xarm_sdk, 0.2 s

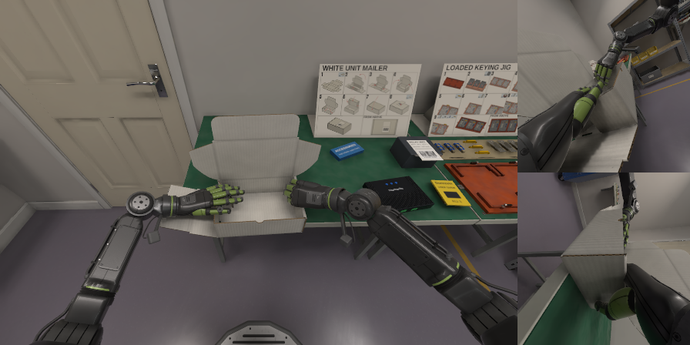R 508 -120 38, 71 13 -69, -5 99 14, 9, tips 15 34 125, 21 58 126, 4 58 125, -12 59 122, -27 61 110. L 443 120 14, 7 -52 -85, -34 79 -51, 28, tips 56 -104 74, 26 -141 101, 4 -153 101, -18 -145 97, -40 -123 85. Base. Head 0 47. Camera 100 0 585, 68 0 -73, 0 -100 0
right.set_servo_cartesian([508.1, -119.5, 37.8, 168.3, 45.1, 174.4])
right.set_gripper_position(81)
right.move_thumb(15.0, 33.7, 125.0)
right.move_index(20.8, 57.5, 125.5)
right.move_middle(3.6, 58.3, 125.2)
right.move_ring(-12.2, 59.2, 122.4)
right.move_little(-27.5, 61.3, 109.7)
left.set_servo_cartesian([443.2, 120.4, 13.8, -149.2, -6.5, -161.0])
left.set_gripper_position(248)
left.move_thumb(56.4, -103.9, 74.0)
left.move_index(26.2, -140.6, 100.7)
left.move_middle(4.4, -153.3, 101.5)
left.move_ring(-17.9, -144.5, 97.3)
left.move_little(-40.1, -122.7, 84.9)
base.move(0.0, 0.0, 0.0)
head.move(-0.1, 46.9)

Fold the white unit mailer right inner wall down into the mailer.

right.set_servo_cartesian([509.5, -119.5, 36.2, 168.2, 45.3, 174.4])
right.set_gripper_position(44)
right.move_thumb(15.2, 34.1, 124.7)
right.move_index(20.8, 53.3, 125.6)
right.move_middle(3.6, 53.3, 125.2)
right.move_ring(-12.2, 58.2, 121.4)
right.move_little(-27.5, 60.3, 109.7)
left.set_servo_cartesian([441.3, 120.1, 7.2, -150.3, -7.7, -161.1])
left.set_gripper_position(255)
left.move_thumb(57.2, -103.0, 75.0)
left.move_index(26.9, -143.0, 97.3)
left.move_middle(4.4, -154.0, 101.4)
left.move_ring(-18.0, -144.6, 97.9)
left.move_little(-39.2, -117.3, 90.8)
base.move(0.0, -0.1, 0.0)
